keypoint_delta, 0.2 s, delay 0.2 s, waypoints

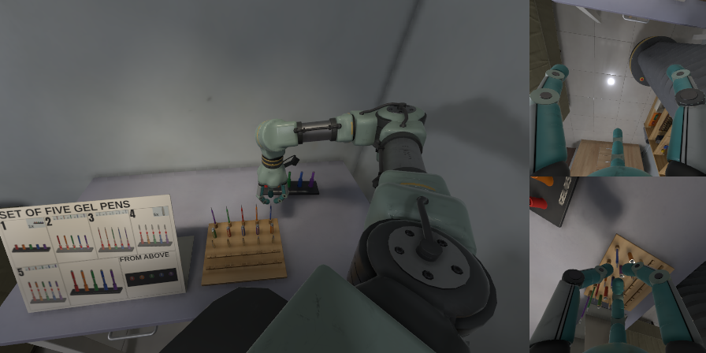R 23 516 463, 1 100 0, 9 0 -100, 16, tips 0 -16 147, 14 8 147, -13 8 147. L -426 299 -36, -1 100 0, 71 1 70, 142, tips 0 82 147, 71 -41 147, -71 -41 147. Base. Head -45 42. Camera 668, 0 67 74, 100 0 0

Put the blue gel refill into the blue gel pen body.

R500519501498499505499500496i500501501m500500500 L499500500502499500503501500 B500500500
